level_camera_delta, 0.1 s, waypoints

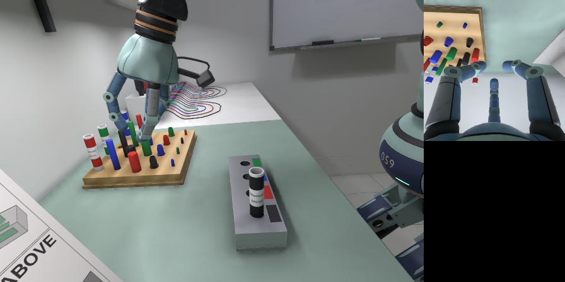R -141 127 365, -38 92 2, -48 -18 -86, 35, tips 0 -25 147, 22 12 146, -22 13 147. Base. Camera 277, -4 41 91, 100 9 0

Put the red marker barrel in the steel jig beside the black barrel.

R437506536501500498501t500499500i501500500m500500500 B500500500
